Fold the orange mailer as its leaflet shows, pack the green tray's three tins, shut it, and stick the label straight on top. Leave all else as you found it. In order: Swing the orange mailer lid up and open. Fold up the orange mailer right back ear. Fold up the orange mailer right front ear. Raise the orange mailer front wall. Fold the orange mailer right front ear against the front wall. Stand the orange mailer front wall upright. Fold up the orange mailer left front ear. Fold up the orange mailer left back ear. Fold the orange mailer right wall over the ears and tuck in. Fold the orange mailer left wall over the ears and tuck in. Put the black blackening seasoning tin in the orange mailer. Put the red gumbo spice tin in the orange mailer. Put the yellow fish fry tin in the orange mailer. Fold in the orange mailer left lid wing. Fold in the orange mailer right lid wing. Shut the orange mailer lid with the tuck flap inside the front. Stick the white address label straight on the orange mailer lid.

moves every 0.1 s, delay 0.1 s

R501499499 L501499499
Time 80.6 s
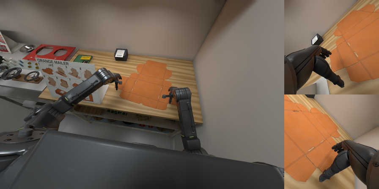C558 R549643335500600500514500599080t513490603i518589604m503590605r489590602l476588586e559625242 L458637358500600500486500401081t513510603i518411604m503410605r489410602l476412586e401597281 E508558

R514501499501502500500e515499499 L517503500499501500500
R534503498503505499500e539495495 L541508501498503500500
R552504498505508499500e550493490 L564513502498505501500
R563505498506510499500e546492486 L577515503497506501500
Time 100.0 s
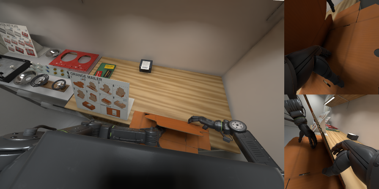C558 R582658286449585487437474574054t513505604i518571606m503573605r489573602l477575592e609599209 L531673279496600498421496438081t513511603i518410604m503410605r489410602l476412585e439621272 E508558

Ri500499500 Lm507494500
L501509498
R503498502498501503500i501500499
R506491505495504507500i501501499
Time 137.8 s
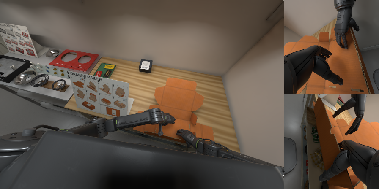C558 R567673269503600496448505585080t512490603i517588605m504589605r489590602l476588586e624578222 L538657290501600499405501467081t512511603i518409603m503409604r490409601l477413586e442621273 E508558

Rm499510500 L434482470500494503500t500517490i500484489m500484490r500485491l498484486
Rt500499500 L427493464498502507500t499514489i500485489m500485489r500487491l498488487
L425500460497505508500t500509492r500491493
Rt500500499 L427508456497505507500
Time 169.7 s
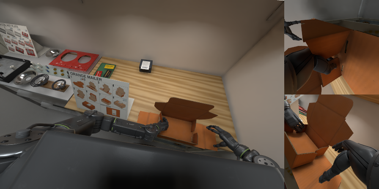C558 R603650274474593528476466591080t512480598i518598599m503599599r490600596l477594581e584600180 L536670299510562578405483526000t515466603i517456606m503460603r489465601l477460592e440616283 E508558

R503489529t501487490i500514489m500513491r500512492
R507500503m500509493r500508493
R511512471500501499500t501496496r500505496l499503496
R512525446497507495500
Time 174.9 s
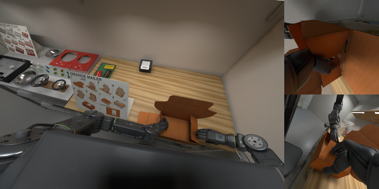C558 R587653268480598508409479537051t513506605i518568605m503573605r489574602l477575592e607589191 L536670299510562578405482526000t515466603i517456606m503460603r489465601l477460592e440616283 E508558

R492512505498496495500i500509500
R493510505499497496500i500509500
R495507503499498497500
Ri500500499
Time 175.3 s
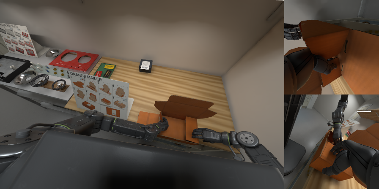C558 R585655269484599506407483533056t513506605i518578605m504572605r489574602l477575592e608590194 L536670299510562578405482526000t515466603i517456606m503460603r489465601l477460592e440616283 E508558

R498503501i500496500
Ri500496500
hold
Rm499505501
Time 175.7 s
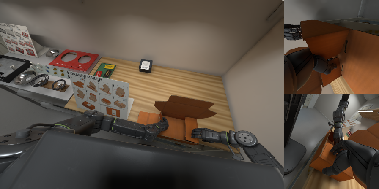C558 R585656269485599506407484533054t513506605i517574605m504571604r489574602l477575592e609590194 L536670299510562578405482526000t515466603i517456606m503460603r489465601l477460592e440616283 E508558

R495506502499498498500t500504500i500495500m500496501r500495500l500495500 L498505501
R489513505498495495500 L498501501
R487520506498494494500t500504500i500495500m500496501r500495500l500496500 L498499501
R491523504498496494500t500504500i500495500m500496501r500495500l500496500
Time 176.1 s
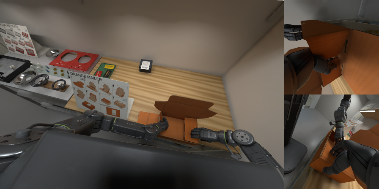C558 R583659270488599504405487529046t513509605i517569605m503566605r489569602l477570592e609591196 L536670299510562578405482526000t515466603i518456606m503460603r489465601l477460592e440616283 E508558

R497522501499498495500t500504500i500495500m500496501r500495500l500495500
R501518499499500496500t500504500i500495500m500501500r500495500
R503515498499500497500t500504500i500495500m500502500r500495500l500496500 L499502500
R504512498t500504500i501500500r500495500l500495500 L499505500
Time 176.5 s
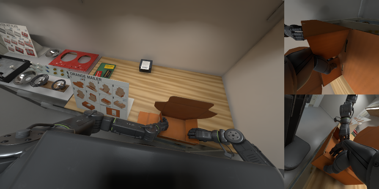C558 R582665270492600502404492528038t513514605i517563605m503566605r489563602l477564592e608593198 L536670299510562578405482526000t516466603i518456606m503460603r489465601l477460592e439616283 E508558

R504510498t500505500i500501500r500501500l500495500 L499507500
R504507498500500501500t500505500r500501500l500495500
R505505498501500504500t500505500r500501500l500495500
R506502498503500508500t500505500l500497500
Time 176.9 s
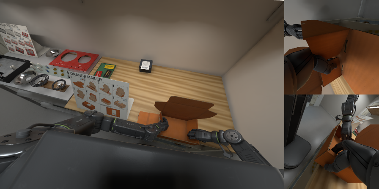C558 R584667269491600502404491527033t513519605i517565605m503567605r489564602l477559592e608594199 L536670299510562578405482526000t515466603i518456606m503460603r489465601l477460592e440616283 E508558

R507501498504500512500t500505500l501500500
R508500498504500515500t500505500e497505502
R508499498505500517500t500504500l500499500e501503506
R508499498505501518500t500504500l500500499e504501509
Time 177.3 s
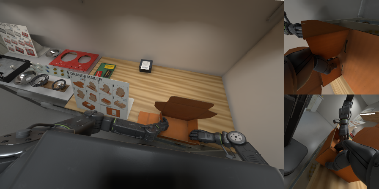C558 R586668269476597507407476526028t513525605i517565605m503567605r489565602l477562592e607596199 L536670299510562578405482526000t515466603i518456606m503460603r489465601l477460592e440616283 E508558

R507500499504501515500t500504500r500499500l500500499e504500509
R506500500t500504500
R503500500500501499500t500504500l500498500
R500500501497500488500t499504500r500499499l500498501
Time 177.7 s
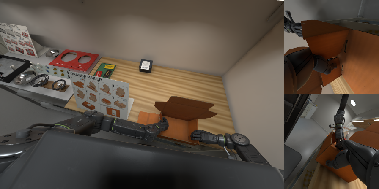C558 R587668268465593510410464526023t513530605i517565605m503567605r489566603l477565591e608596202 L536670299510562578405482526000t515466603i518456606m503460603r489465601l477460592e440616283 E508558

R498501501494500478500t499505500
R496502501492500473500t500507497i500496500m500498500l500498500
R496502502494501476500t503524488i500486498m500493499r501497500l500499500
R497501502496501484500t506535476i500476494m500488497r501494499l500498500
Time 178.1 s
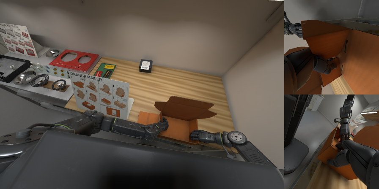C558 R587669268490599502404490527015t513536603i518562605m503565605r489565602l477564592e613590201 L536670299510562578405482526000t515466603i518456606m503460603r489465601l477460592e440616283 E508558

Rt507537472i499476492m500488497r500494499l500497500
Rt507536473i499477492m500490497r500494499
Rt505532476i499480492r500495500l500497500
Rl500497500
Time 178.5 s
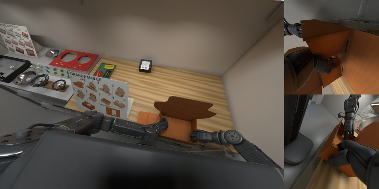C558 R587669269497600501404497528003t514541601i518556604m503558603r490559601l477561592e613588202 L535670299510561578405482526000t515466603i517456606m503460603r489465601l477460592e439616283 E508558

Rt504526483i499485495m500494499l500498500 L498506500
Rt501510495i500495499m500498500r500499499l500501500
Rt500500499i500501500m500501500r500501499l500502500
Rt500499499i500502500m500502499r500502500l500503500
Rt500500499i500502500m500503499r500503500l500503500
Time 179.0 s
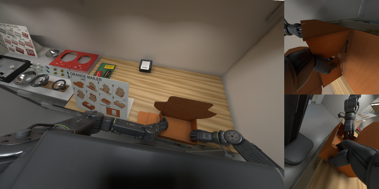C558 R586669269497600501404497528009t513537602i518558605m503559604r490560601l477562592e614588202 L536670299510561578405482526000t515466603i517456606m503460603r489465601l477460592e439616283 E508558

Rt500500499i500502500m500503500r500503500l500504500
R499500501t500494500i500505500m500506501r500506500l500506500
Rt499480501i500511500m500510501r500510501l500507500
Rt499476501i500512500m500509501
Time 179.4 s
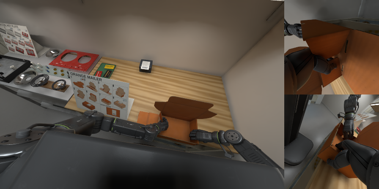C558 R586669269497600501404497528024t513529603i518566605m503567604r490567602l477569592e614589202 L536670299510562578405482526000t515466603i517456606m503460603r489465601l477460592e440616283 E508558

Rt499484501i500510500r500504500l500501500
R500498500t500494501i500503501m500503501l500498500
R500485500i500497501l500497500
R500471500i500494500m501501500r500499500
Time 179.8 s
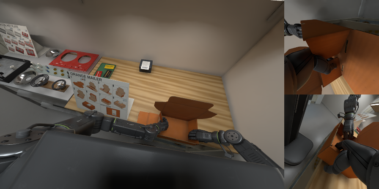C558 R586668269497600501404497528047t513513604i518573606m503573605r490572602l477569592e614588201 L536670299510562578405482526000t515466603i517456606m503460603r489465601l477460592e440616283 E508558

R502462503i500494500m501500500
R505462507500501499500i500494500m500498500
R512471514499502498500m500497500r500498500e513481507
R516482517499502497500m500496500r500497500
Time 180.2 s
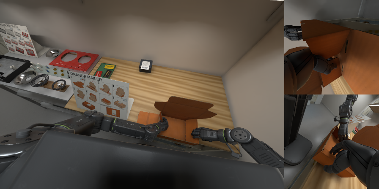C558 R588656270498600501404498529043t513514604i518566606m503572605r490570602l477568592e618580201 L536670299510562578405482526000t515466603i517456606m503460603r489465601l477460592e440616283 E508558

R514495515i500499500m500496500r500496500
R508504509m500496500r500496500
R503510504m500496500
R500513501
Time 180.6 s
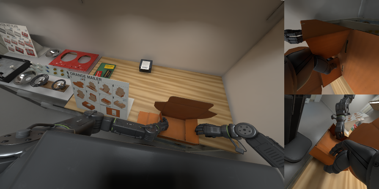C558 R592655274499600500405499530040t513514604i518566606m504568605r490566602l477568592e620579204 L536670299510562578405482526000t515466603i517456606m503460603r489465601l477460592e440616283 E508558

R501514500m500497500
R501514500
R502511500i500498500m499495500
R503509499m499494500
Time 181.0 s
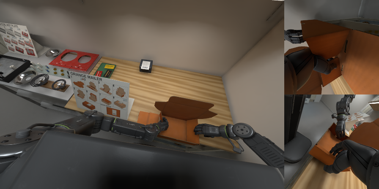C558 R592658275499600501405499530042t513514605i518568606m504569605r490567602l477568592e620582205 L536670299510562578405483526000t515466603i517456606m503460603r489465601l477460592e441616283 E508558

Ri499496499m499493500r500498501
R504505499m500493500
R504498499i499495500m500492500r500497501
R504491499i500495500r500496500
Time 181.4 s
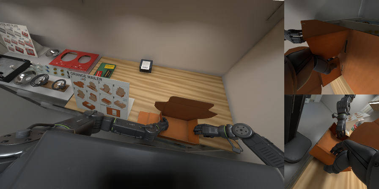C558 R592658274499600501404499530042t513514605i517568605m503568606r490568603l477568592e620582205 L536670299510562578405483526000t515466603i517456606m503460603r489465601l477460592e441616283 E508558

R503483499i500494500m500491500r500495500
R503477499m501490499r500495499
R501481499i500495500m501491498r500498499
Ri500501500m500499499r500501500
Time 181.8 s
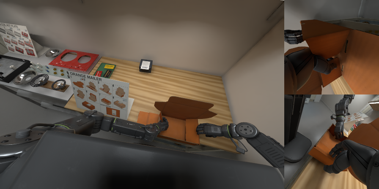C558 R592652274500600501405499530034t513514605i517562605m504560605r490563602l477568592e620578203 L536670299510562578405482526000t515466603i517456606m503460603r489465601l477460592e440616283 E508558

Ri500503500m500504500r500502500
Rm500506500r500502500
Rm500504500
hold
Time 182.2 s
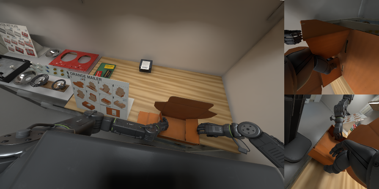C558 R592651274500600500405500530038t513514605i517565605m504565605r489565602l477568592e620577203 L536670299510562578405482526000t515466603i517456606m503460603r489465601l477460592e440616283 E508558

R492502495501500502500t500495500i500505500m500505500r500505500l500504500
R479507486502499507500t500492500i500508500m500508500r500508500l500505500
R471513483503499510500
R471518488503499509500
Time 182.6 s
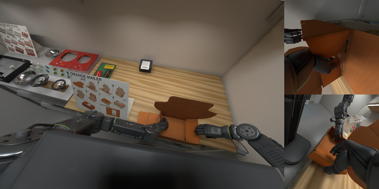C558 R587653271494600502405494529051t513507605i517572605m503572605r489572602l477573592e618579200 L536670299510562578405482526000t515466603i517456606m503460603r489465601l477460592e440616283 E508558

R478517496502499507500l500501500e492515499
R487511500
Rl500501500
Rl500501500
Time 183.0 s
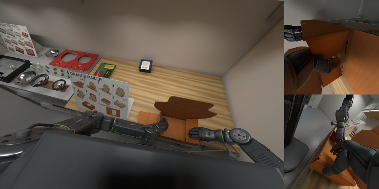C558 R581657270488599504405488528054t513506605i517572605m503573605r489573602l477574592e616583200 L536670299510562578405482526000t515466603i517456606m503460603r489465601l477460592e440616283 E508558

Rl500501500
R499500501
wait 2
R498505500500500499500t500503500i500497500m500497500r500497500l500498500
R497511500499500498500t500505500i500494500m500495500r500495500l500496500
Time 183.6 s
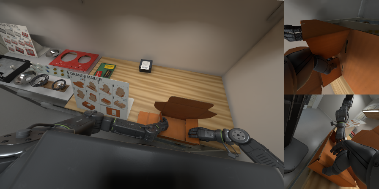C558 R581657270488599504405488528054t513506604i517572605m503573605r489573602l477575592e616583200 L536670299510562578405482526000t515466603i517456606m503460603r489465601l477460592e440616283 E508558

R499516500499500497500t500505500r500495500l500496500
R500519500499500497500t500499500i500495500m500495500r500495500l500496500
R502518500499500497500t500499500i500495500m500495500r500495500l500496500
R503516499499500497500i500495500m500495500r500495500l499496500
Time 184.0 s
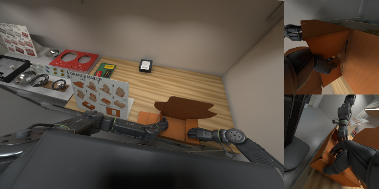C558 R581663270491600503405490528046t513508605i517566605m503567605r489567602l477569592e615586201 L536670299510562578405482526000t515466603i517456606m503460603r489465601l477460592e440616283 E508558

R504513499i500495500m500501500r500495500l499496500
R504511498t500509500i500497500m500499500r500496500l500495500
R505509498500500500500i500498500r500499500
R506508498501500502500
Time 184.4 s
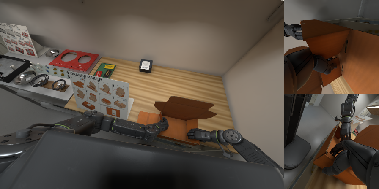C558 R583666270493600502404492528040t513511605i517563605m503565605r489563602l477563592e614588202 L536670299510562578405482526000t515466603i517456606m503460603r489465601l477460592e440616283 E508558

R508507498502501506500m500499500
R509506497503500509500r500499500
R511505497503500513500r500499500
R511504497504500515500r500499500
